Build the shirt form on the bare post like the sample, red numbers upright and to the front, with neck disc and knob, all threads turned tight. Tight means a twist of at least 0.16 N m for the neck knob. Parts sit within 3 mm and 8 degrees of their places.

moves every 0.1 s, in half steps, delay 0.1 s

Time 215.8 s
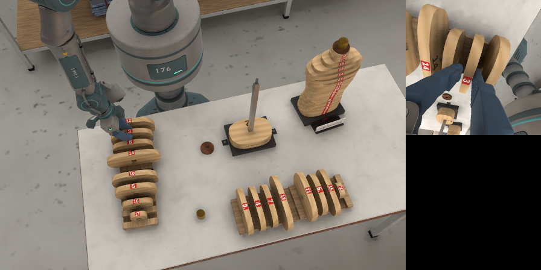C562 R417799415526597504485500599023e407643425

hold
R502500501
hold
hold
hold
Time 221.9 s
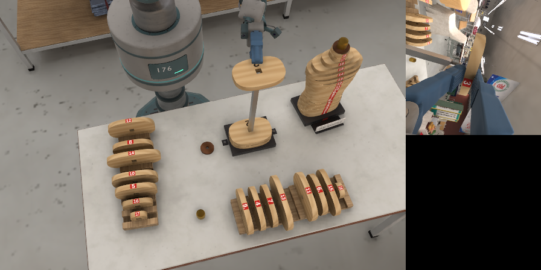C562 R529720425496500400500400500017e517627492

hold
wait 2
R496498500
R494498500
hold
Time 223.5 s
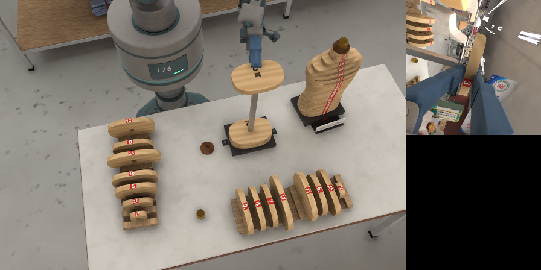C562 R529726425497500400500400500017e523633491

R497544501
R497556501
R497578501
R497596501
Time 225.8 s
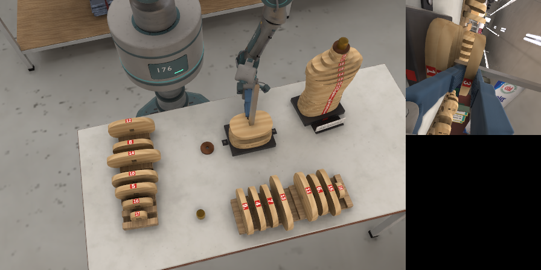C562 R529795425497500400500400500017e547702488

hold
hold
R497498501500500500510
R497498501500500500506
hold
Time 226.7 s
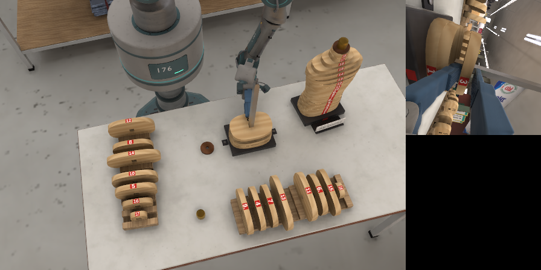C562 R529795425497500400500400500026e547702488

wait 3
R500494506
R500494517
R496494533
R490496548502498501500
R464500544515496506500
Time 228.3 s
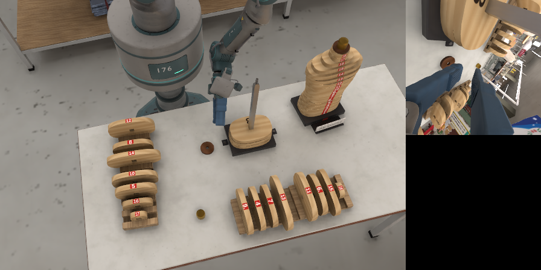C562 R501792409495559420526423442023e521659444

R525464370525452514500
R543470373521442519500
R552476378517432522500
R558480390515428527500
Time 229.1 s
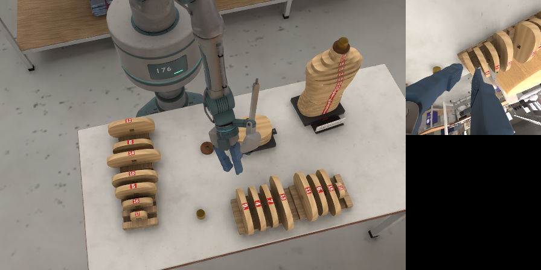C562 R518784362523584451589461475023e486643426

R550504449515448534500
R546506458513454533500
R543506461513460533500
R538508468512464530500
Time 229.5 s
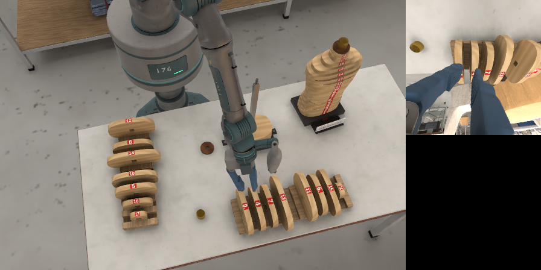C562 R528785351515593467599486508023e491651423

R526504478508476523500
R513500488505486515500
R505498498
hold
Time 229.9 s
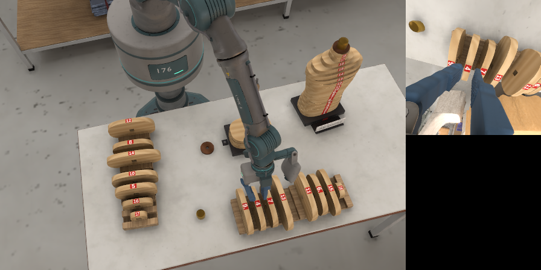C562 R533786346505597475597500522023e495658421

hold
hold
R497500501
R496504500
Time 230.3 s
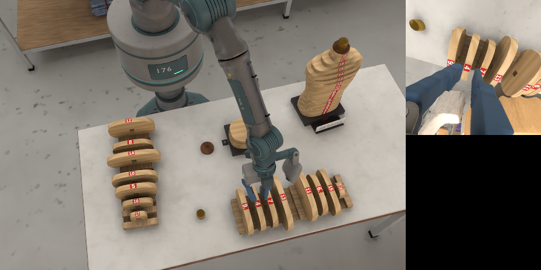C562 R533787346506597475597500522023e495658421

R494512500
R494520498
R494528498
R497532497
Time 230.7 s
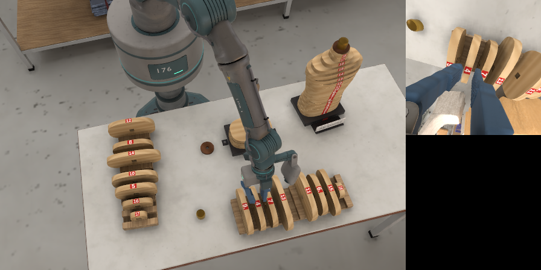C562 R533791345506597475597500522023e495661420

R499538497
R499536497
R499528497
R498518499
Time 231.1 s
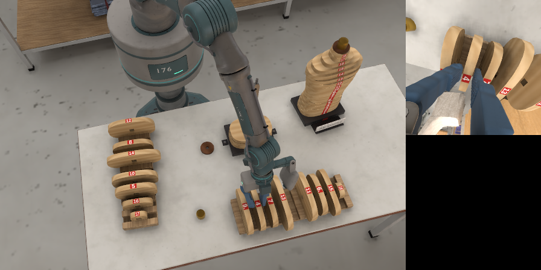C562 R533799344506597475597500522023e496667418

hold
hold
hold
R497498501500502500477
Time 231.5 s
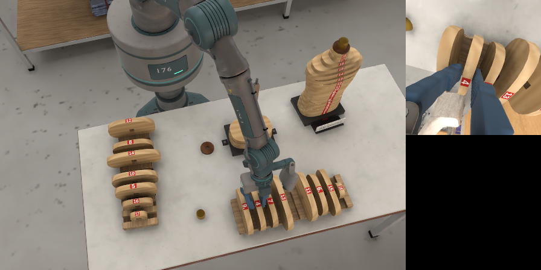C562 R533800345506597475597500522023e496668417

hold
R496498500
R496496500
R496496500
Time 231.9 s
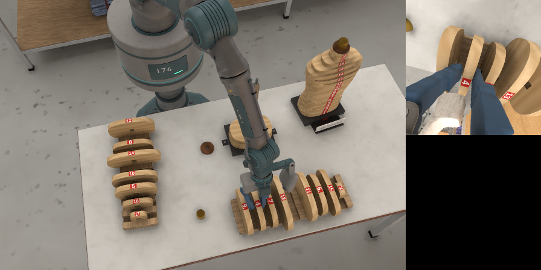C562 R532800344505597475598500522023e496668417

R496496500
hold
R497494501
R497480501
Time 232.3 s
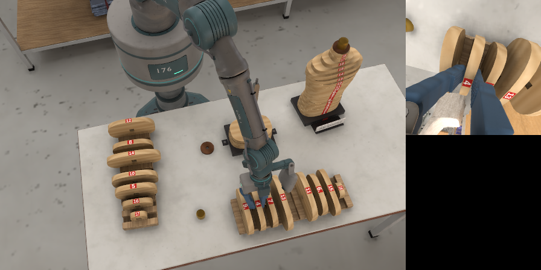C562 R532800344505597475598500522017e496668417

R499458502
R499426502
R499400504
R500382504498502495500
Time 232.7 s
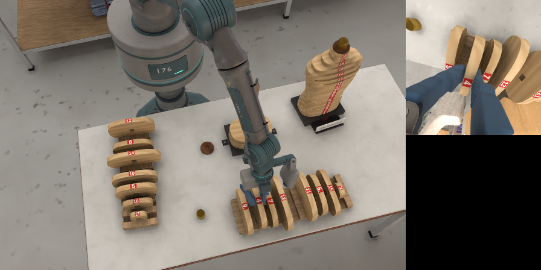C562 R532787344505597474598500521017e494658420

R506376513498506489500
R512374530494516476500
R522376549490526464500
R529378569484538453500
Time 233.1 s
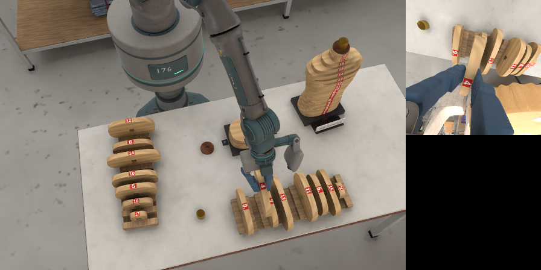C562 R535762350518593469598485511017e488637431

R530380583480544447500
R525386591477548448500
R519394593476548452500
R518402597474546456500
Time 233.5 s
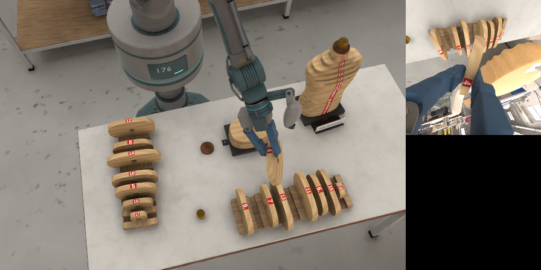C562 R541739368535576445585450486017e482617453

R512410601473546459500
R507416608472546461500
R501424612472546461500
R495434618470546461500
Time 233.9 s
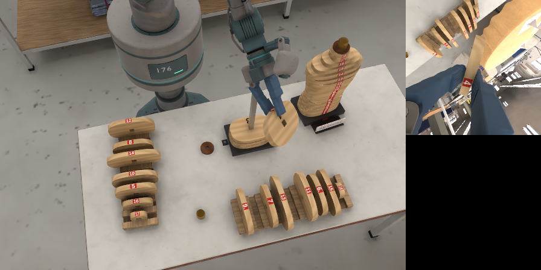C562 R543722390532552421560424474017e482608473

R488446620468546460500
R476464617465548458500
R465482611463546458500
R456506592460542459500
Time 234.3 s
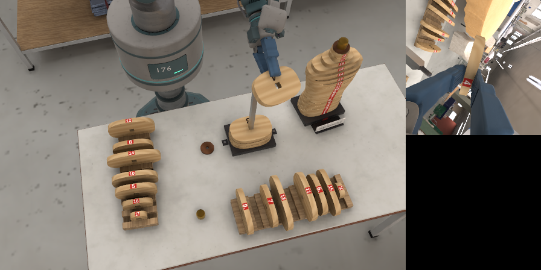C562 R538714415514525404525406479017e494611487

R450524568460536461500
R456530541467526470500
R469526520478516479500
R483516506
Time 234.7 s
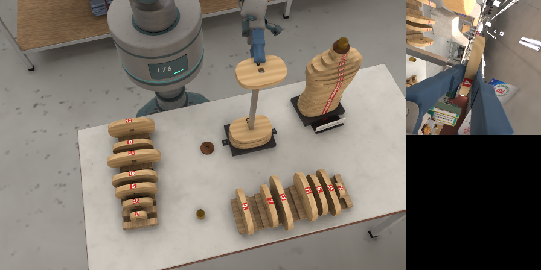C562 R530719425498501400501400499017e515625492

R493506502497502497500
hold
hold
hold
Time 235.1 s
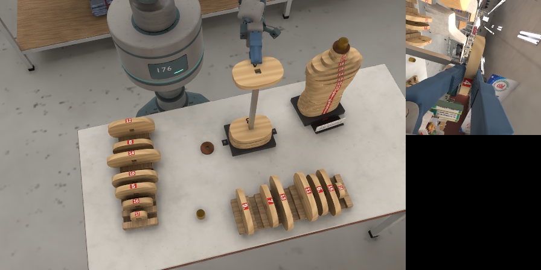C562 R529720425497500400500400500017e517627492

hold
hold
R497500501
hold
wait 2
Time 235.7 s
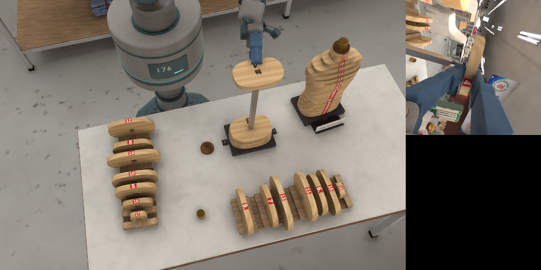C562 R529721425497500400500400500017e517627492

R497498501
R497500501
R497506501
R497510501
R497516501
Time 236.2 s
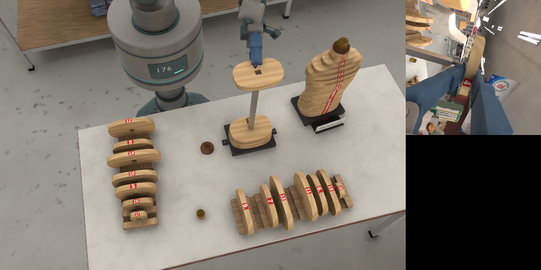C562 R529722425497500400500400500017e519629492

R497522501
R497528501
R497532501
R497540503
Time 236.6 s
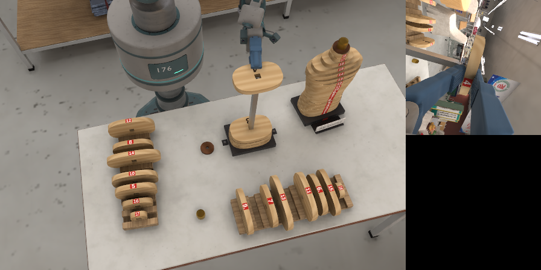C562 R530727425497500400500400500017e524634491

R497550503
R499570502
R497588501
R497602501
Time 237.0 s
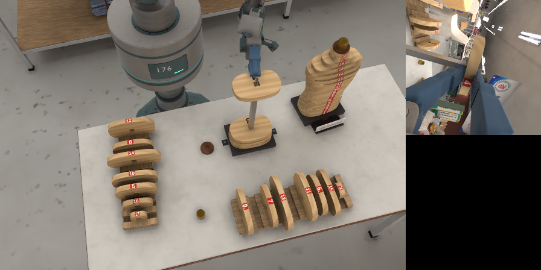C562 R530740425496499400500400501017e534649490

R497606501
R497608501
R497610501
R497610501
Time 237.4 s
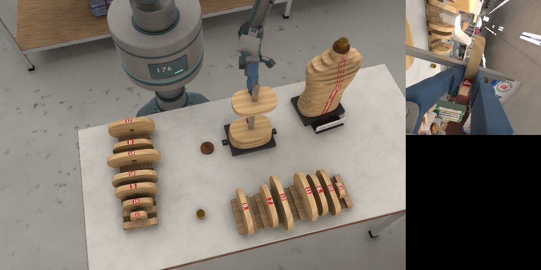C562 R530763425496499400500400501017e544673489

R498606499
R497592501
R497574501
R498550499
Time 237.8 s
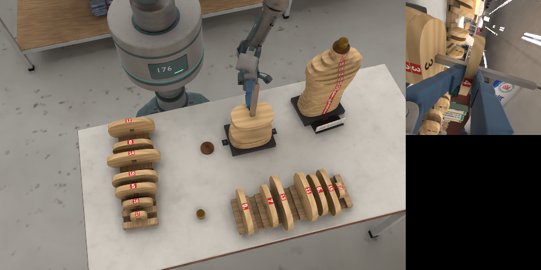C562 R530784425496499400500400501017e547693489

R498530499
R497514501
R497502501
hold
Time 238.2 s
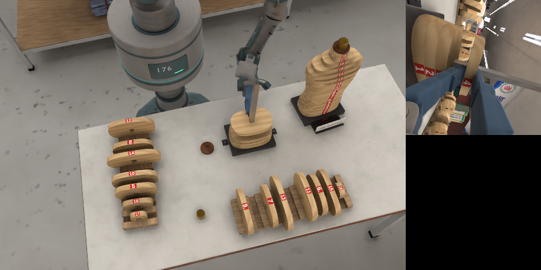C562 R529791425497500400500400500017e547698488

hold
hold
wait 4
R497496501500500500510
R497496501500500500506
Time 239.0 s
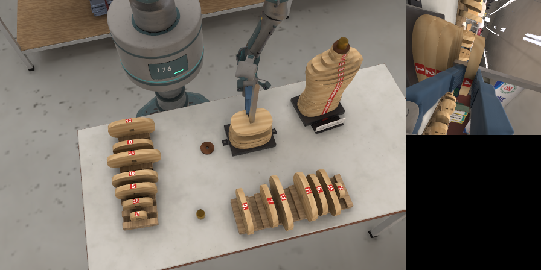C562 R529790425497500400500400500017e547697488

hold
hold
hold
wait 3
R498496506
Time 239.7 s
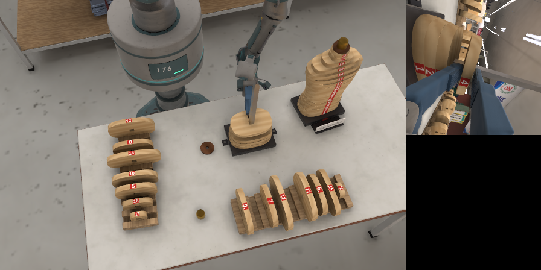C562 R529790425497500400500400500024e547697488

R499496514
R497496529
R495494545498498499500
R479480543498490506500
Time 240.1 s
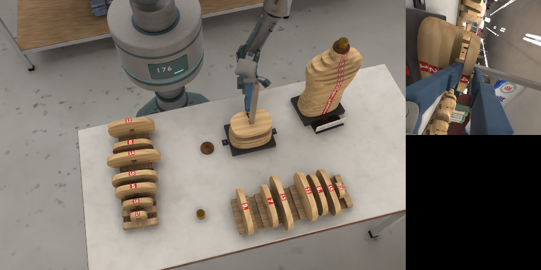C562 R529790430497500400500400500023e548697495

R454460525498478516500
R436446482503474525500
R435442436511480532500
R443448398515488534500
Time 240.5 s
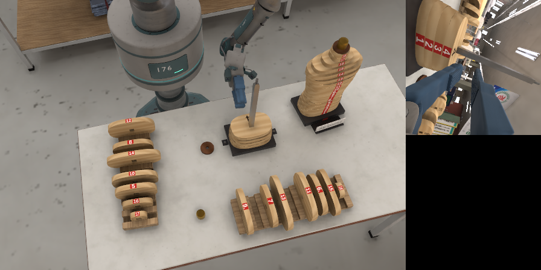C562 R519781428513504401516401498023e547692487

R455460379518492531500
R461472375518490526500
R460478377517486522500
R456486382517482517500
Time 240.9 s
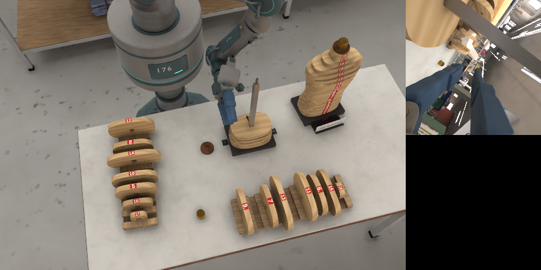C562 R510775402517520404536408488023e528674445

R453492389514478514500
R447496398511472511500
R442498407508466507500
R435500414502462507500
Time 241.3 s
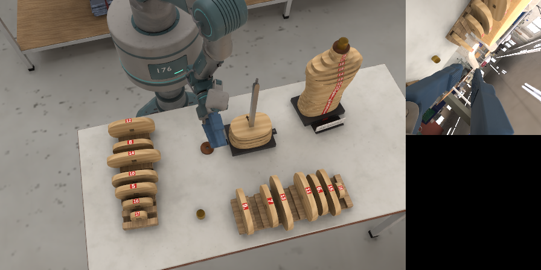C562 R499774380532530410546412487023e491664416

R427500424493456506500
R419502432484450507500
R411504442477444510500
R408506456472440517500
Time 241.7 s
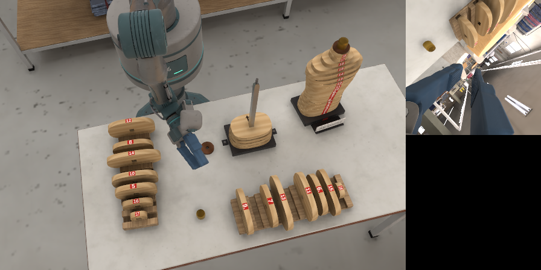C562 R483774365558524422552416512023e446665405

R410508467467440524500
R414510477464440531500
R422512485463442535500
R428510491465444540500
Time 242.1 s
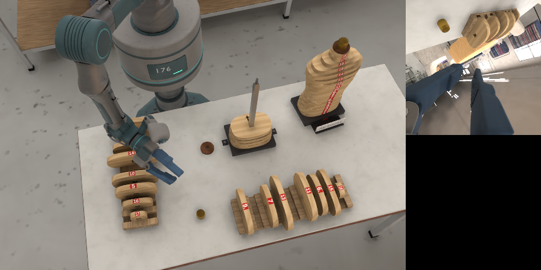C562 R465776360581522445554435554023e417669408

R431512497468446543500
R432512499470448544500
R431512501472448545500
R432514504475448548500
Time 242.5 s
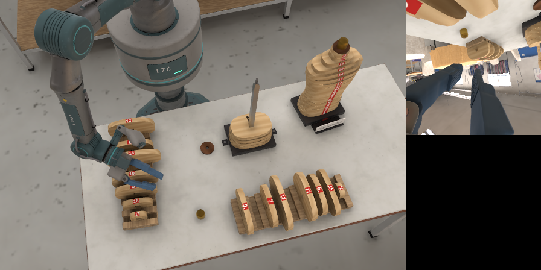C562 R449779359588539471543466584023e408667412

R431514505478448551500
R429514507480448552500
R426514508480448552500
R425514510484450552500
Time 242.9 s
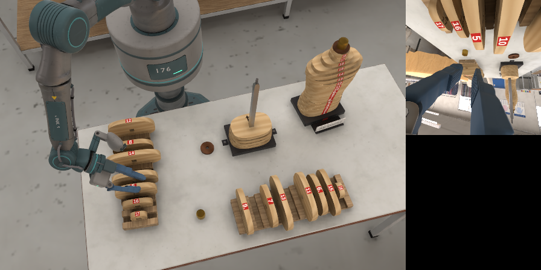C562 R434783360575566493516492598023e408662414

R427512510487452551500
R439510508490458541500
R457506507493470529500
R477502504497484518500
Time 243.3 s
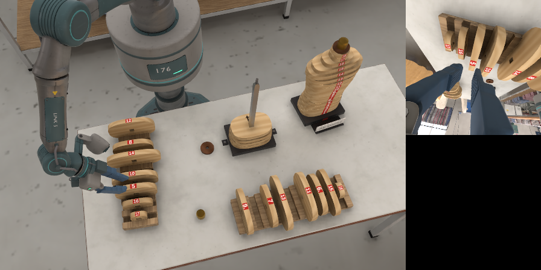C562 R420785361553584506488501599023e410658414

hold
R503498503500498504500
R503498503
hold
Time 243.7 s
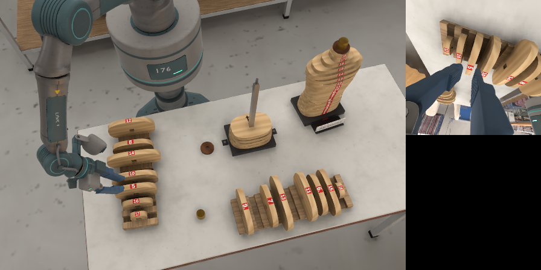C562 R419785361549587507485500599023e411657414

R503500503
R502502505
R504506506
R505512508
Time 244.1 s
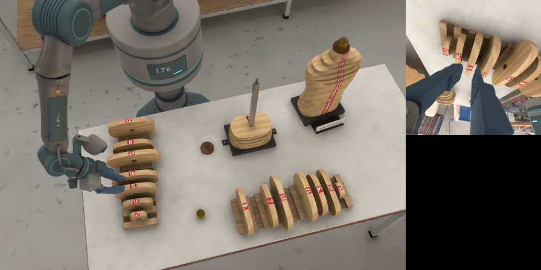C562 R419786362549587507485500599023e411658414

R508520507
R509526505
R509530504
R511534504
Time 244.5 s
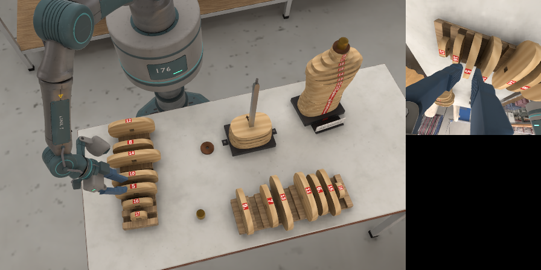C562 R421792362549587507485500599023e411661413

R511536504
R511534504
R509530504
R507520503
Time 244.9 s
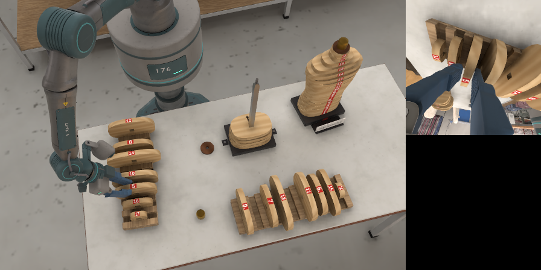C562 R423800363549587508485500599023e412667410

R506512502
hold
R501498503
hold
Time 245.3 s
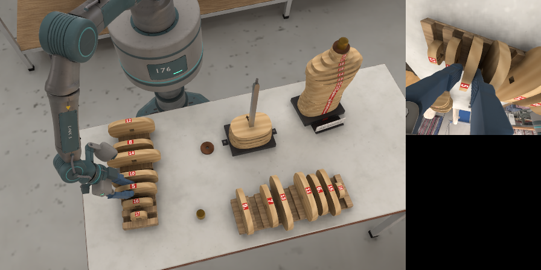C562 R423802363549587507485500599023e412668410

hold
hold
hold
R503498503
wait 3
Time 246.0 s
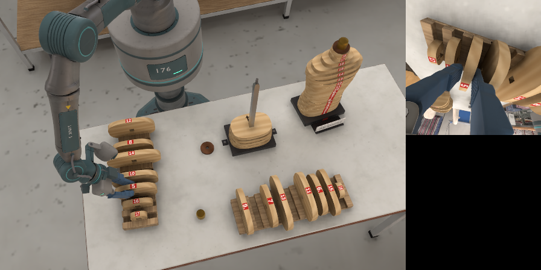C562 R423802363549587507485500599023e412668410

R502496501500500500477
hold
R503498499
hold
R503498499
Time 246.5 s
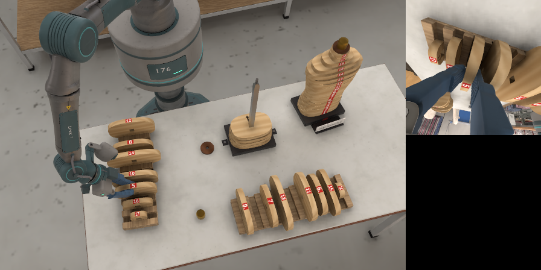C562 R424802362549587507485500599017e412668410

hold
hold
R500494500
R500482500
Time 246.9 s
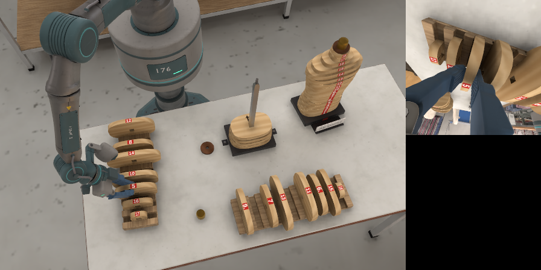C562 R424801362549587508485500599017e412668410

R502462501
R503432503499502497500
R509406504500502496500
R527392502498508489500
